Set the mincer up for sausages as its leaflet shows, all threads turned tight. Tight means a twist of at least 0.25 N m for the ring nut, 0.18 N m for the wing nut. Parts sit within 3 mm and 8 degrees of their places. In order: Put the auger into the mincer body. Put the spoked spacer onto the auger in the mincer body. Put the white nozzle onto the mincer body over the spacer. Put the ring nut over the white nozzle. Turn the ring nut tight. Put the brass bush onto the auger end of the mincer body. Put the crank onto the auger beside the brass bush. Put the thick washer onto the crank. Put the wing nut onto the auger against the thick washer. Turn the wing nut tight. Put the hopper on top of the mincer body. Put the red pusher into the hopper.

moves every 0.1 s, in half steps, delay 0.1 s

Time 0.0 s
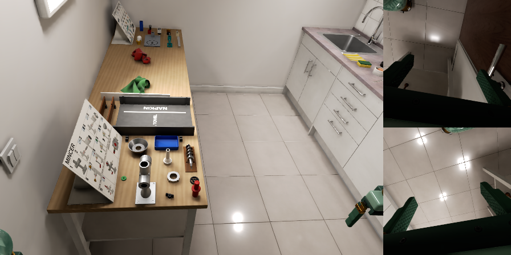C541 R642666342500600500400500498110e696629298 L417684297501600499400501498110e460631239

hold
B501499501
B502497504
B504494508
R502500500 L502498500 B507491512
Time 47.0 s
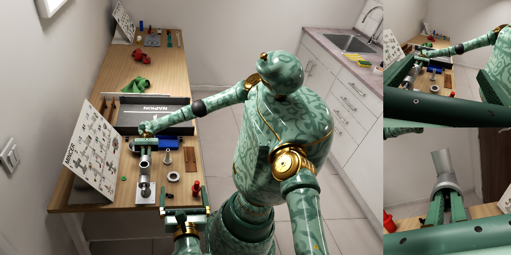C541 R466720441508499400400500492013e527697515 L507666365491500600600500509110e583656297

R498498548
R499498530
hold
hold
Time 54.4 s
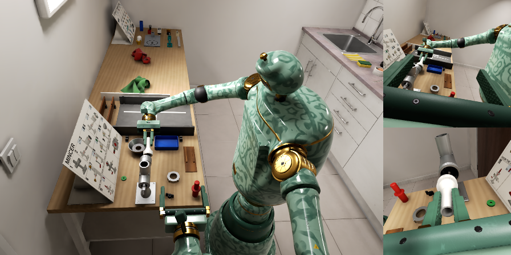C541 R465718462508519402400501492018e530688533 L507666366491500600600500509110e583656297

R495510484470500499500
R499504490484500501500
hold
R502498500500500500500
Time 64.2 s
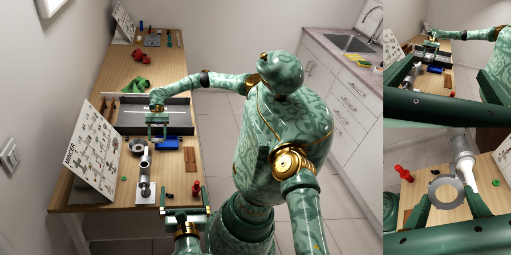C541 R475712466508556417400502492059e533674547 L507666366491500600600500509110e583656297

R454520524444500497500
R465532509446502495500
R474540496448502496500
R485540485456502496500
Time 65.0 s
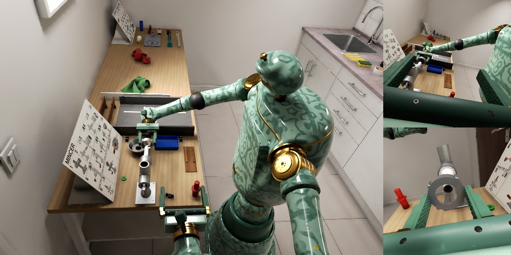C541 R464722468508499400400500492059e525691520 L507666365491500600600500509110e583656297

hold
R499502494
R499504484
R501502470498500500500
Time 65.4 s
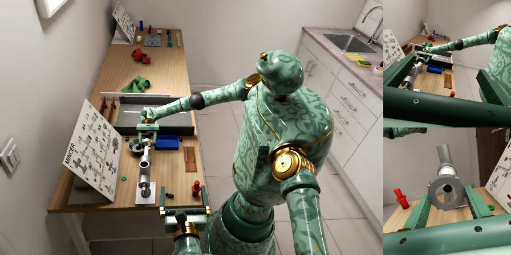C541 R464722467508500400400500492059e525691520 L507666366491500600600500509110e583656297

R503500460
R504498454
R504498454500502500500
R504496452
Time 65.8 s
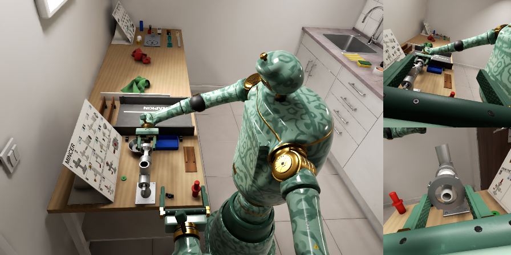C541 R464722457508499400400500492059e526693518 L507666365491500600600500509110e583656297

R504494454
R506494458
R505496464
R502496478
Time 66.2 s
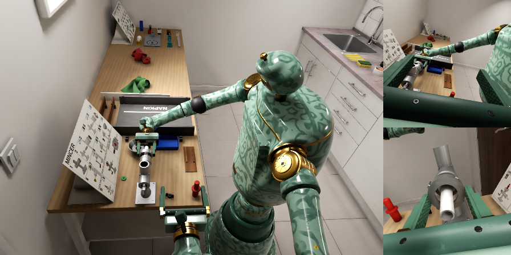C541 R465721449508499400400500492059e526695518 L507666365491500600600500509110e583656297

R501498488
hold
hold
hold
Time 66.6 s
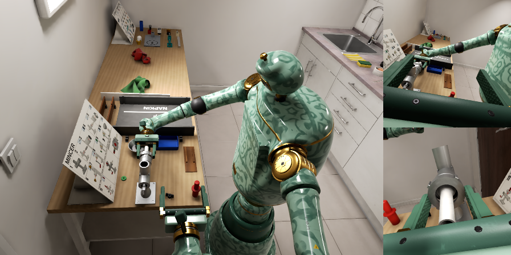C541 R465721446508499400400500492059e527695517 L507666366491500600600500509110e583656297

R502498500
R502496496
R502498494
R501498492
R501498492
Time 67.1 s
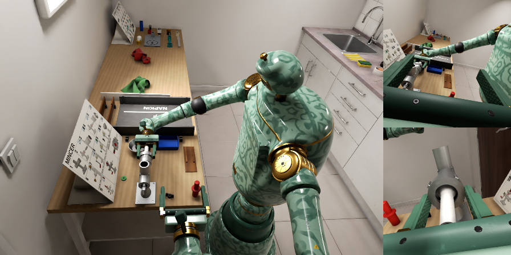C541 R465721445508499400400500492059e527695516 L507666366491500600600500509110e583656297

R501498492
R501498494500500500500
hold
hold
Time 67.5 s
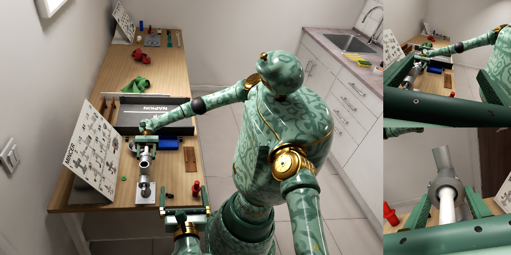C541 R465721445508499400400500492059e527695516 L507666366491500600600500509110e583656297

hold
R502498498502500474500
R502498498505500444500
R504498498507500418500
R504496498508500402500
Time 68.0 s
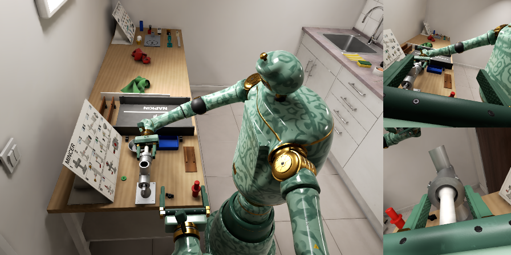C541 R466721445508499400404527492059e527695517 L507666366491500600600500509110e583656297

R504496498509500392500
R504496498509500390500
R502494498509500392500
R502494498509500392500
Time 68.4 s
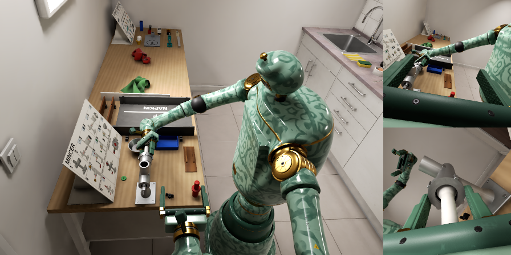C541 R466721445508499400443582495059e527694518 L507666366491500600600500509110e583656297

R502494498509500392500
R500494498509500392500
R500494498509500390500
R500494498509500392500
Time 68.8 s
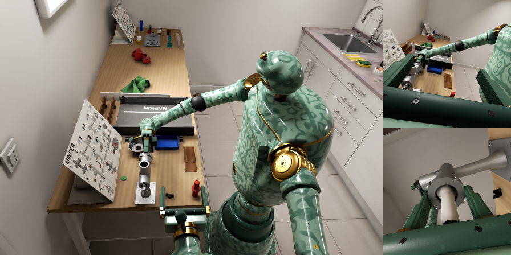C541 R466720445507500400528596502059e526692520 L507666366491500600600500509110e583656297

R498496498509500392500
R498496498509500392500e488480499
R498496498509500390500
R498496498509500392500
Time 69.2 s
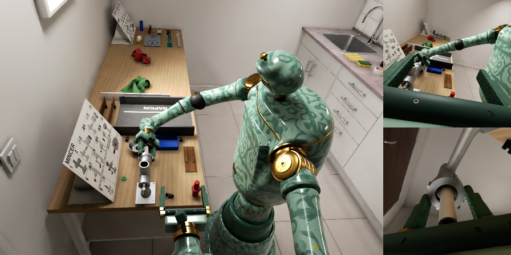C541 R466719444507500400583555506059e524690520 L507666366491500600600500509110e583656297

R498498498509500392500
R498498498509500392500
R498500498509500392500
R498500498509500392500
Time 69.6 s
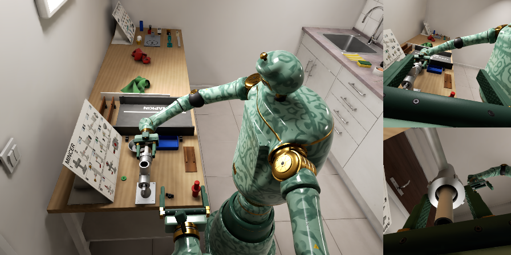C541 R465719444508500400595469507059e522686519 L507666366491500600600500509110e583656297

R498500498509500390500
R498502498509500390500
R500502498509500392500
R500502498509500392500
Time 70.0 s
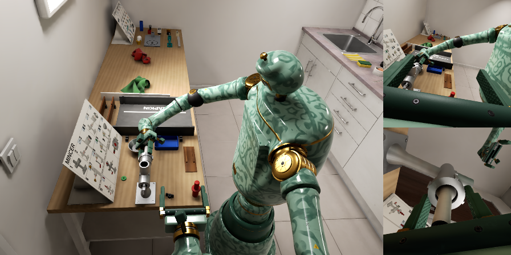C541 R464720444508500400552415504059e521685518 L507666366491500600600500509110e583656297

R500502498509500392500
R502502498509500394500
R502502500508500410500
R502502500506500430500
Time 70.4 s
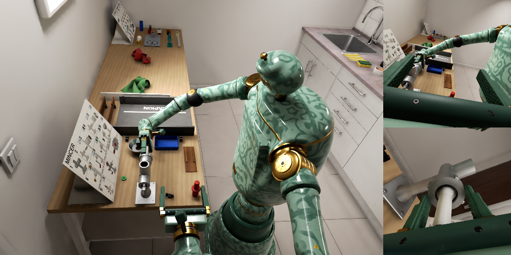C541 R464720444508499400476403499059e519684516 L507666366491500600600500509110e583656297

R502500500503500460500
hold
hold
R502498500500500500500
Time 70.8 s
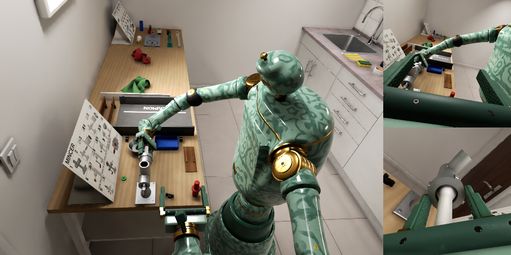C541 R464721444508499400446416496059e519683516 L507666365491500600600500509110e583656297

hold
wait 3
R502500500500500500516
hold
hold
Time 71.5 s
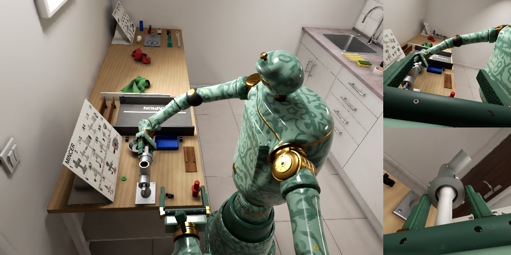C541 R464721444508499400446416496074e519683516 L507666366491500600600500509110e583656297

R500498500
R500498500499500514500
R500498500497500538500
R500498500494500566500
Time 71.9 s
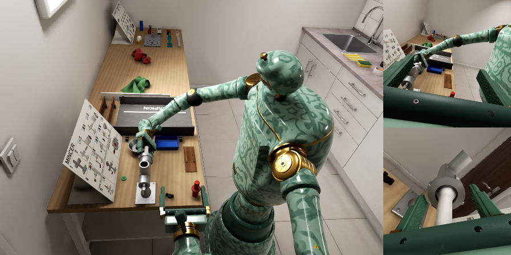C541 R464721444508499400452412497075e519683516 L507666366491500600600500509110e583656297

R500496500493500588500
R500496500492500600500
R502496500491500602500
R502494500491500604500e503500508
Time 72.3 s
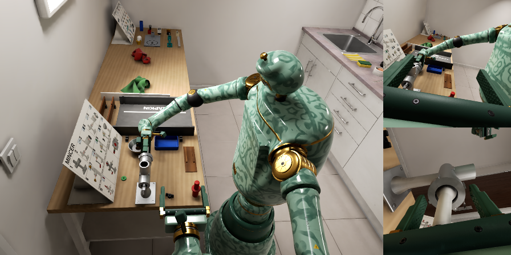C541 R464720444508499400524403503075e520685517 L507666365491500600600500509110e583656297

R502496502491500604500
R502496500491500604500
R504498500491500604500
R504496500491500604500
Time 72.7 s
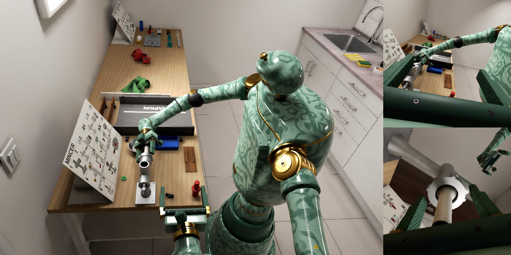C541 R465719444508500400585447507075e521686519 L507666366491500600600500509110e583656297

R504498500491500602500
R506498501491500604500
R504498500491500604500
R504500500491500602500
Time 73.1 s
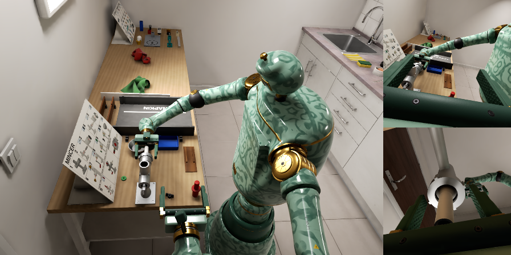C541 R465719444508500400599511508075e523688520 L507666365491500600600500509110e583656297

R504500500491500602500
R504502500491500604500
R504502500491500604500
R504502500491500604500
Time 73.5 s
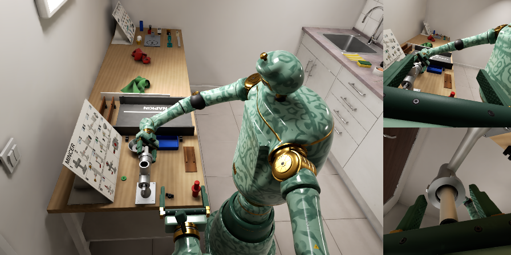C541 R466719444508500400564577505075e525690520 L507666366491500600600500509110e583656297

R502502500489500603500
R500502500489500603500
R500502500491500604500
R500502500491500602500
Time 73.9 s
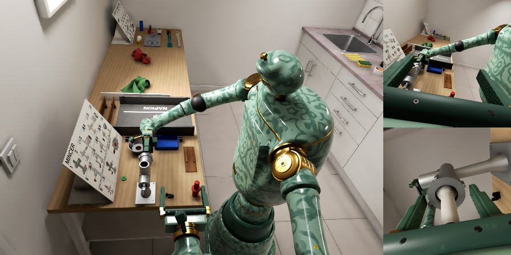C541 R466720444507499400494600499075e526693519 L507666365491500600600500509110e583656297

R500502500491500604500
R500502500492500594500
R498502500493500580500
R500502500496500552500
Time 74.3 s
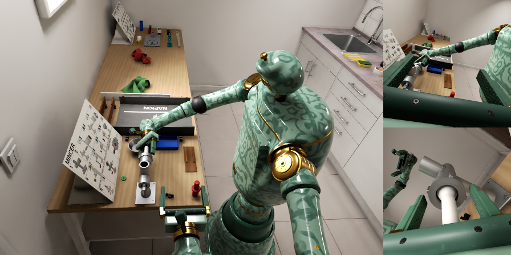C541 R466721444508499400430571494075e527695518 L507666366491500600600500509110e583656297

R500500500498500524500
hold
hold
hold
R502498500500500500460
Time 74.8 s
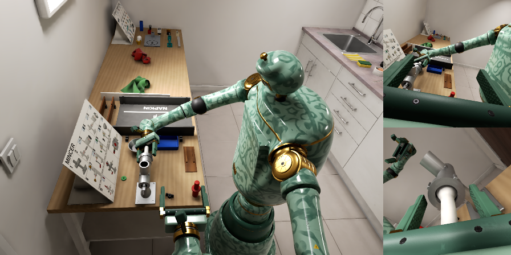C541 R466721444508499400419558493075e527695517 L507666366491500600600500509110e583656297

R502498500500500500460
R500500500500500500460
R502498500500500500490
R502498500501500486490
